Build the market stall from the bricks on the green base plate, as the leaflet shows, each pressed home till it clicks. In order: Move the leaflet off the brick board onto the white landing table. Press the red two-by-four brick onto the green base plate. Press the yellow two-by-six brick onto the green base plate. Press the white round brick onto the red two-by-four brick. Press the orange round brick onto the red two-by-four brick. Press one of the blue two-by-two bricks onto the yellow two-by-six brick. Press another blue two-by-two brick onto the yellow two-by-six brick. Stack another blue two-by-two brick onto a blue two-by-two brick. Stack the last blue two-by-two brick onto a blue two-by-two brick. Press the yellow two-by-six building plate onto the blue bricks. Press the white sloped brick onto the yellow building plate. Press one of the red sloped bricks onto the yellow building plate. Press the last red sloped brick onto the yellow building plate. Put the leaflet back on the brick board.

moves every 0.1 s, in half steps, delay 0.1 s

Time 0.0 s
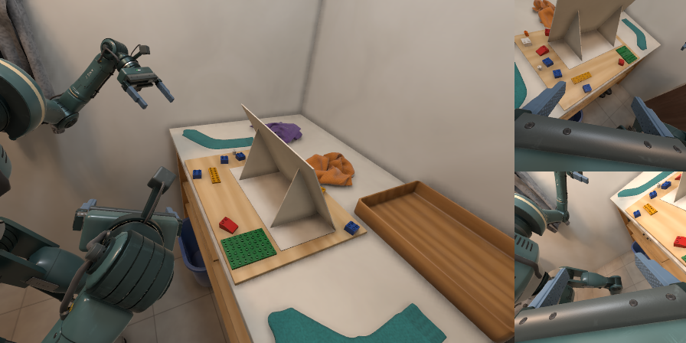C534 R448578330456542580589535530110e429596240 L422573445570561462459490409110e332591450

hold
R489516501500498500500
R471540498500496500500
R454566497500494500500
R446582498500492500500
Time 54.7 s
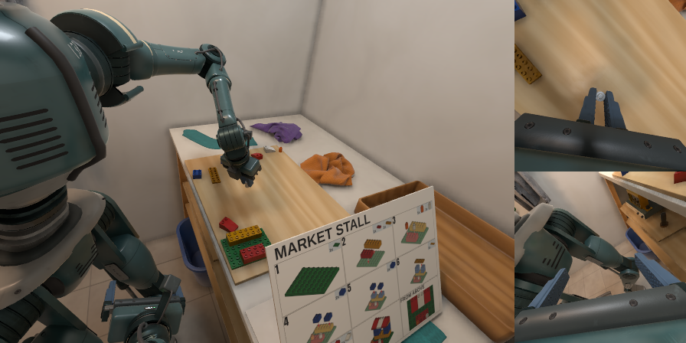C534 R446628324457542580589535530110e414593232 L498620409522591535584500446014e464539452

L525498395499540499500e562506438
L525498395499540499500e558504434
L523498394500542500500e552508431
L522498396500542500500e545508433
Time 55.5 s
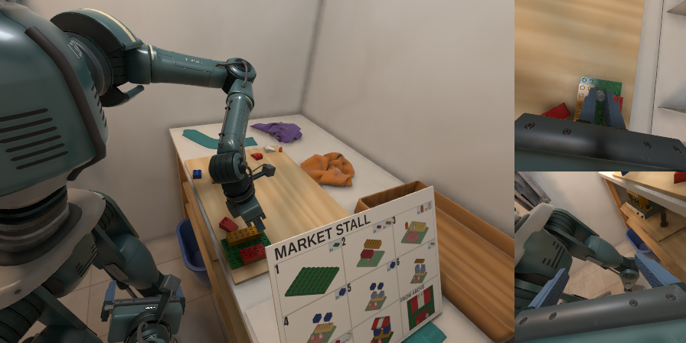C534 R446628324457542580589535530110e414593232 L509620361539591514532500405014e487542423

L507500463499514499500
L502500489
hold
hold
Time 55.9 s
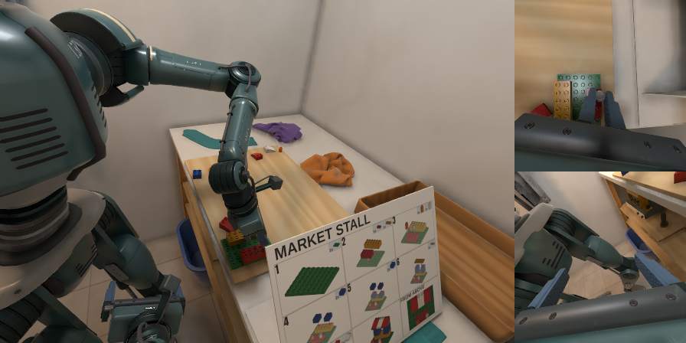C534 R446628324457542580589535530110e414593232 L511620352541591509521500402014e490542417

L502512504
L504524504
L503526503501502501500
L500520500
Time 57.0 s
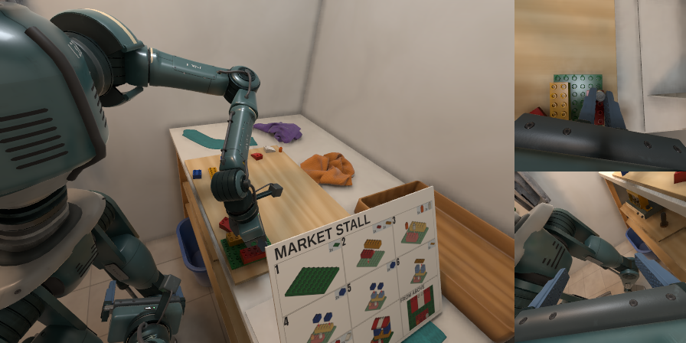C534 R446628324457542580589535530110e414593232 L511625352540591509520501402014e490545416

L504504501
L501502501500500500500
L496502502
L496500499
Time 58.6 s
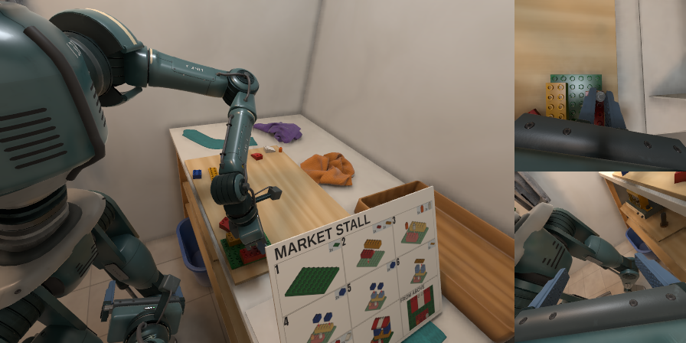C534 R446628324457542580589535530110e414593232 L511628352542591508520500402014e489547416

hold
hold
hold
hold
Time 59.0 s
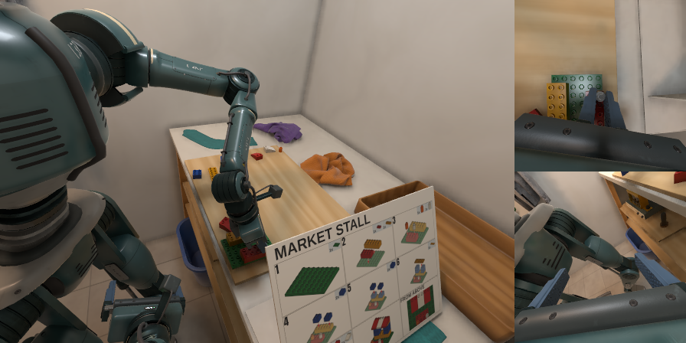C534 R446628324457542580589535530110e414593232 L512627352541591508521499402014e489546417

L497506500501500501500
L497512500
L499514501
L501516501
L500522500501500501500
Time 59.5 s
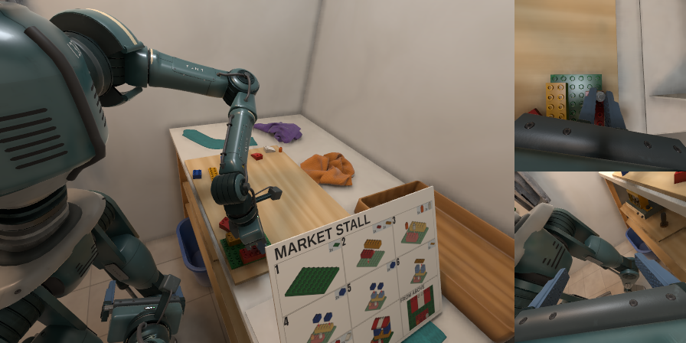C534 R446628324457542580589535530110e414593232 L511628352541591508521500402014e489547416

L500526500
hold
L501526501496500502500
hold
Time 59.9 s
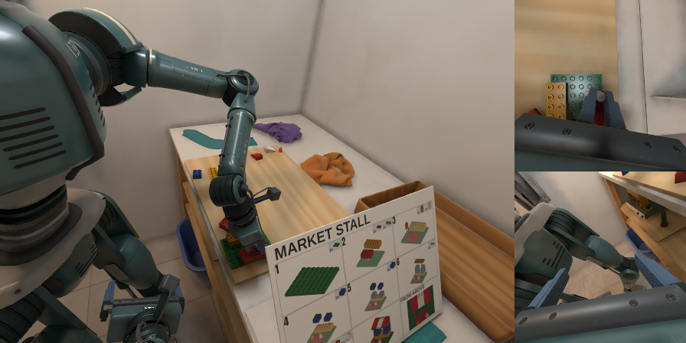C534 R446628324457542580589535530110e414593232 L511628352542590510521501402014e489547415

L501524501496500504500
L501524501498500509500
L501524501500500508500
L501524501500500503500
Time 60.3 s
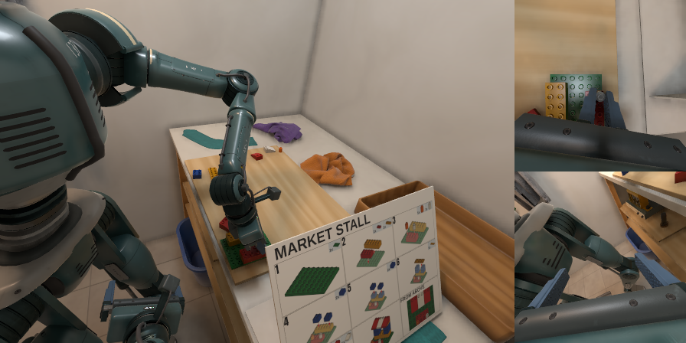C534 R446628324457542580589535530110e414593232 L511628352541591508521499402014e489547416

hold
L501516501
L501510501
hold
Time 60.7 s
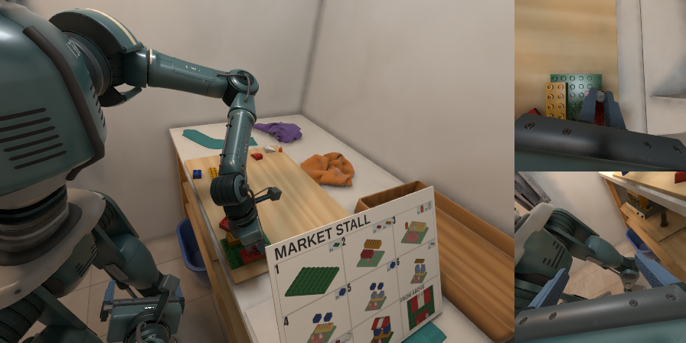C534 R446628324457542580589535530110e414593232 L511628352541591509521500402014e489547416

hold
L501506501
L501504501
hold
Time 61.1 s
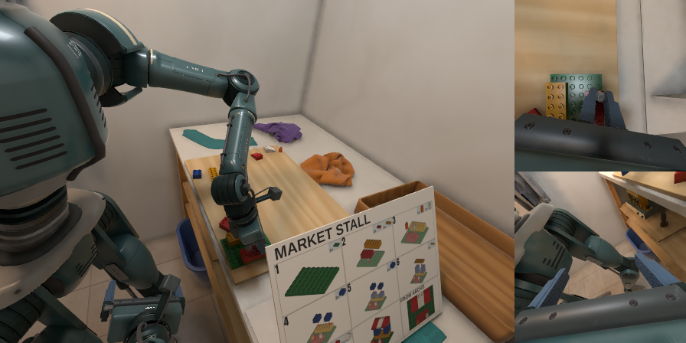C534 R446628324457542580589535530110e414593232 L511628352540591508521500402014e489547416

hold
L500500500
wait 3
L500500500500500500522
hold
hold
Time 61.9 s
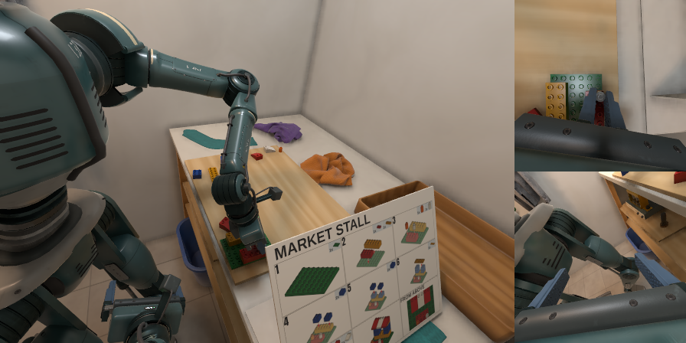C534 R446628324457542580589535530110e414593232 L511628352540591508521500402014e489547416

hold
hold
hold
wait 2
L501490501499498499500
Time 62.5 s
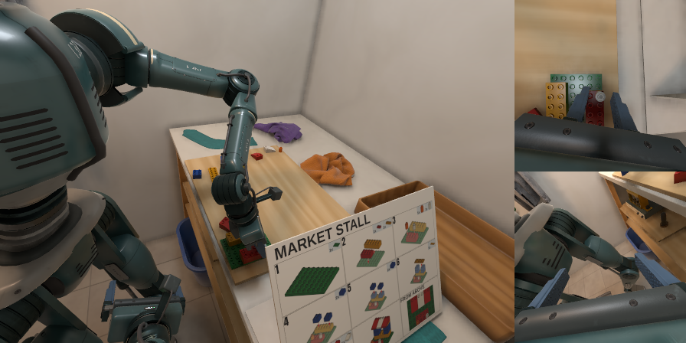C534 R446628324457542580589535530110e414593232 L511628352540591508521500402036e489547416

L503466500496494499500
L510450495489482498500
L521460489474456496500
L529474486464436495500
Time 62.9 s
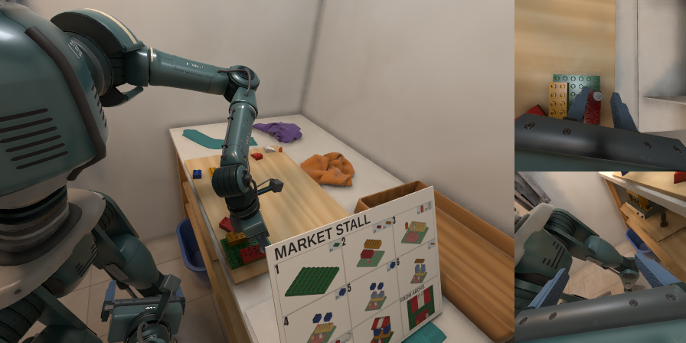C534 R446628324457542580589535530110e414593232 L512622352541591507527495404036e489544418

L532482486460430493500
L533482484457428494500
L532482486457430494500
L535480488459430495500
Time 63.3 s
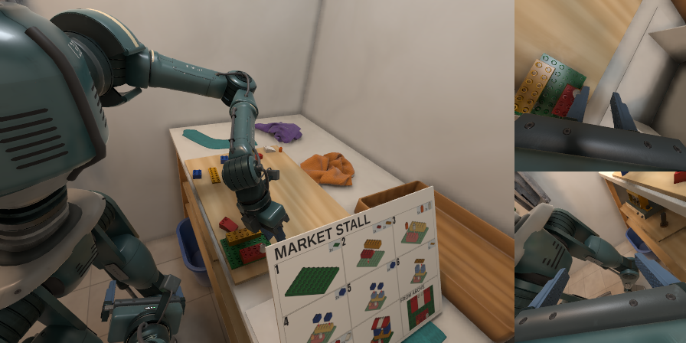C534 R446628324457542580589535530110e414593232 L519617348543590502569468435036e487549420

L541476491457430496500e494514503
L545474495456430495500
L548472498456432495500
L551472503456430498500
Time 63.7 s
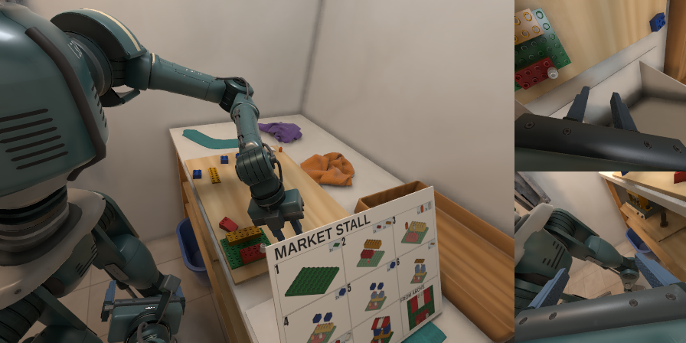C534 R446628324457542580589535530110e414593232 L528612346547588497588453491036e485553421

L551472509455432499500
L552470515455432499500
L555470523455432499500
L557472530453432501500
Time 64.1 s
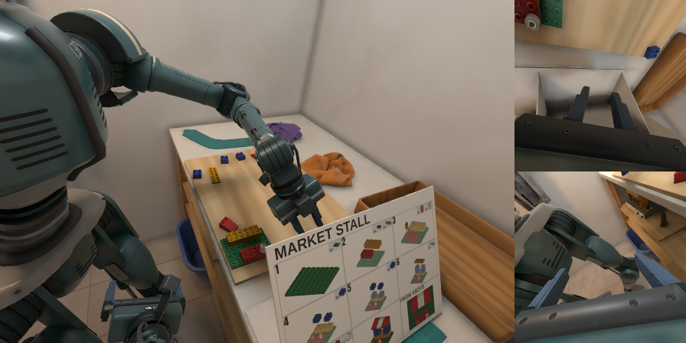C534 R446628324457542580589535530110e414593232 L539605348551586493575460552036e483557422

L554474538455432502500e492506512
L553476546455432502500
L552476553455432502500
L549480559455432502500
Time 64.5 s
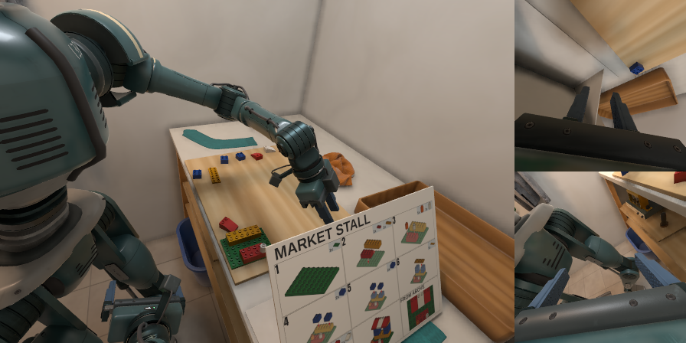C534 R446628324457542580589535530110e414593232 L551599356554584491536486592036e481560424

L547484567456430503500
L546486577456430503500
L541490586456430503500
L535494589456432503500e481504524
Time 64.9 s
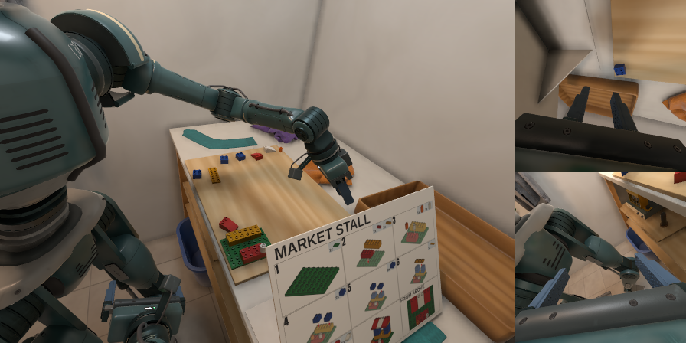C534 R446628324457542580589535530110e414593232 L562596370556582493484519597036e478562427

L530500595456432503500e480504525
L526504602456430503500e480506525
L519508607458430505500
L514510607459434503500
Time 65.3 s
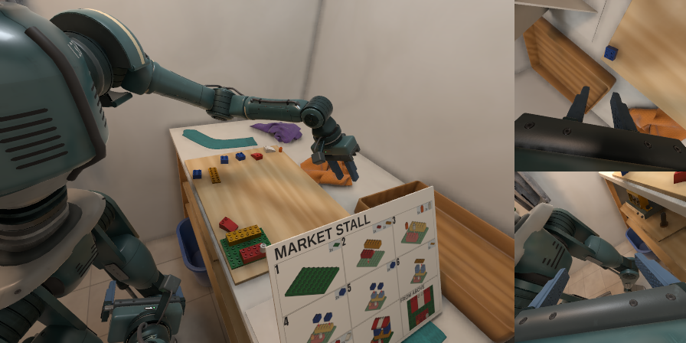C534 R446628324457542580589535530110e414593232 L569595391557582496439546564036e474564432

L507514609462436503500
L500518610462436503500
L492518607465438503500
L485522605468438503500e474502525
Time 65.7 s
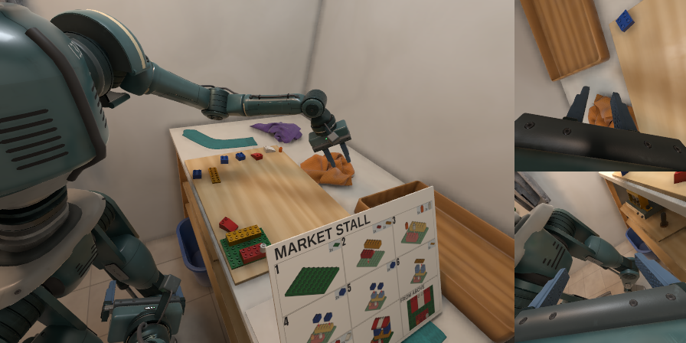C534 R446628324457542580589535530110e414593232 L571598415556583499417555511036e469566437

L481524607468440503500e473500527
L475526605468442503500e471502523
L471528603469442501500e470504521
L465530598469444501500e470504521
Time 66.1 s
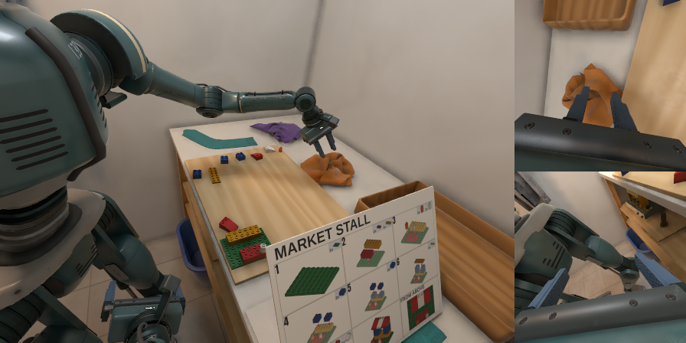C534 R446628324457542580589535530110e414593232 L566603439553585504423549459036e463566442

L459532595470444503500e470504521
L456530596472444501500
L449532594472444501500
L445532590472446501500
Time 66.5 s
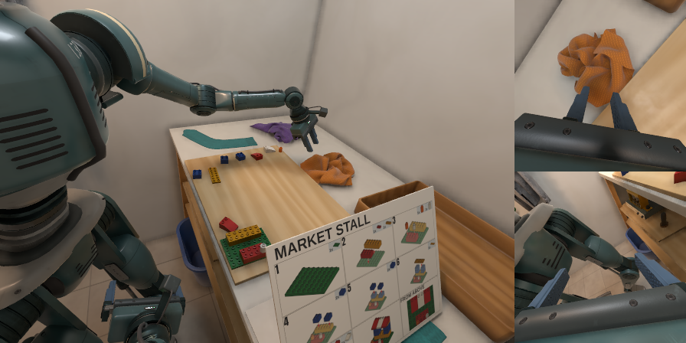C534 R446628324457542580589535530110e414593232 L558610460550587506450535421036e456567447

L442534588472444501500
L439534585475446501500
L436534579475448501500
L438530571476452500500
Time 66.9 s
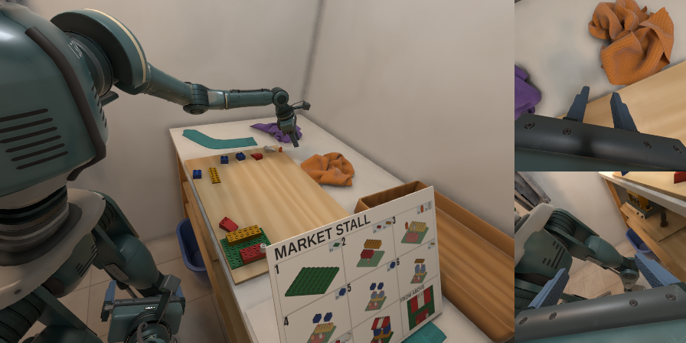C534 R446628324457542580589535530110e414593232 L545617480546589508488515402036e449568451

L448526558482458499500
L462520541486470501500
L481510521494486500500
hold
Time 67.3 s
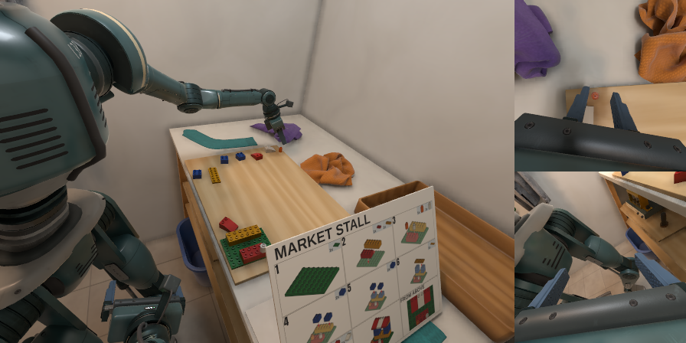C534 R446628324457542580589535530110e414593232 L534623493543590508519500402036e444568453

hold
L501526499
L504550498
L504552498
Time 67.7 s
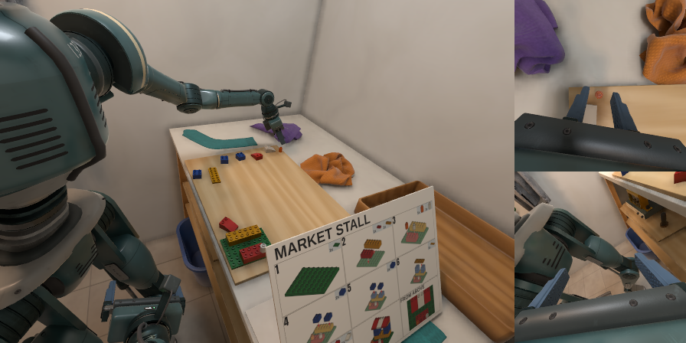C534 R446628324457542580589535530110e414593232 L533625494543590509521500402036e444569452

L501538499
L499520499
L500506500
hold
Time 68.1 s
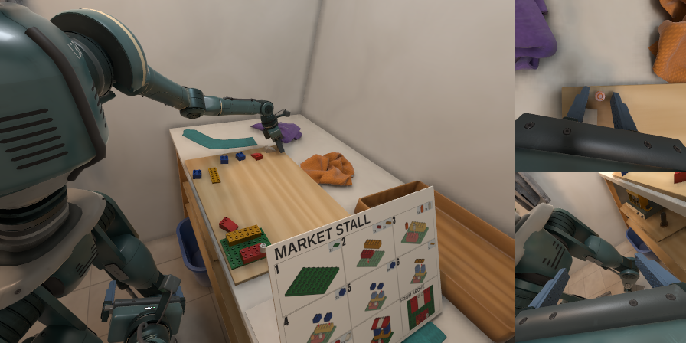C534 R446628324457542580589535530110e414593232 L533634493543590509520500402036e447571449

hold
L500500500499500501464
hold
hold
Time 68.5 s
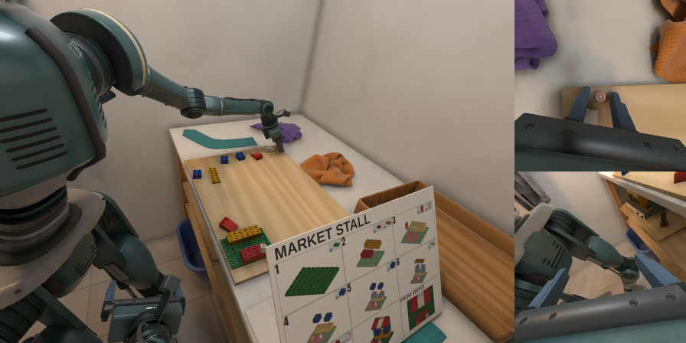C534 R446628324457542580589535530110e414593232 L533634493543590509520500402034e448571449

hold
hold
hold
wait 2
L498472496e484490515
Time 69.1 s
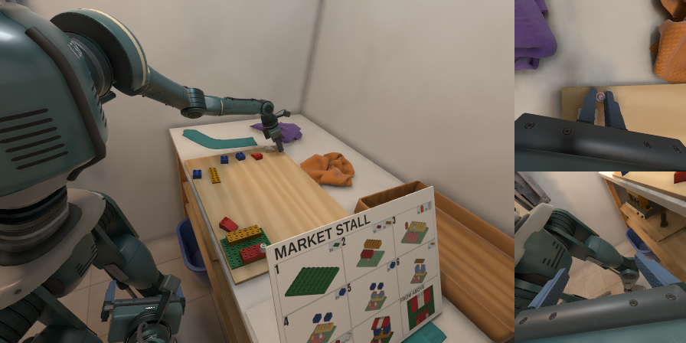C534 R446628324457542580589535530110e414593232 L534634493542590509520500402014e448571449

L498448485500506500500
L491456451500520500500
L485476413500532500500
L481490396500538500500
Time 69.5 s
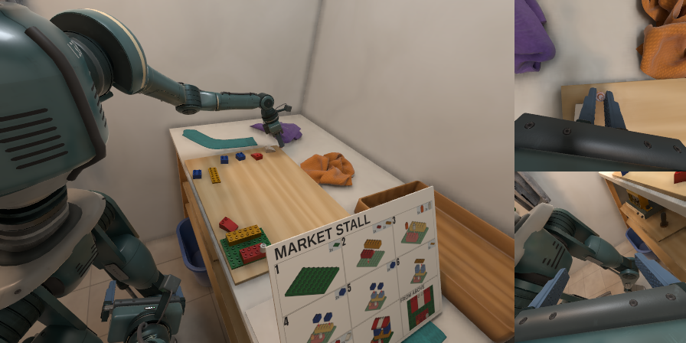C534 R446628324457542580589535530110e414593232 L533626488543590506514500401014e442570453

L479494389500540500500e451502512
L478496391500540500500
L478496391500542500500
L479496392497542500500
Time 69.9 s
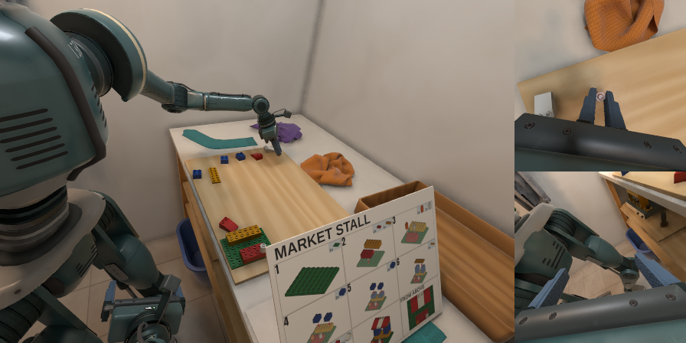C534 R446628324457542580589535530110e414593232 L528625465543590494485501401014e430570455

L478496391499540501500
L478498391500540500500
L476498392500540500500
L476496392499540501500e503504497
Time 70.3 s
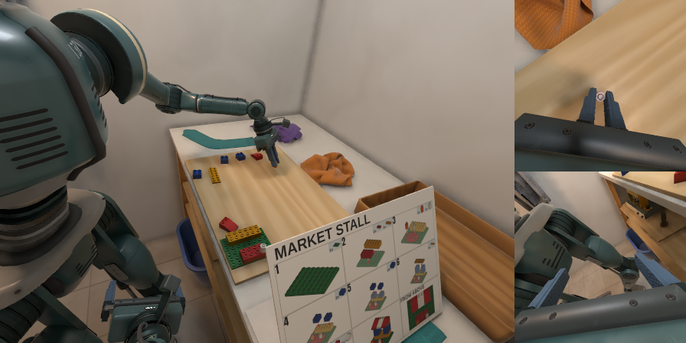C534 R446628324457542580589535530110e414593232 L523624441539590481455501410014e427572455

L478496393499540501500e508504497
L477496395500540500500
L476496392500540500500
L476496392500540500500
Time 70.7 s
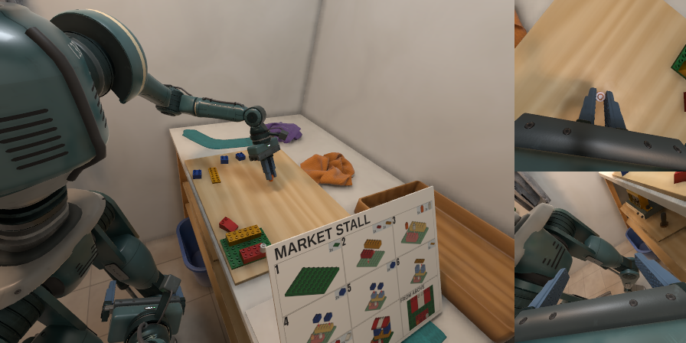C534 R446628324457542580589535530110e414593232 L517623418531590471431500428014e428573454

L475496394499540501500
L474496395499540501500
L475496396500540500500
L475496394500540500500
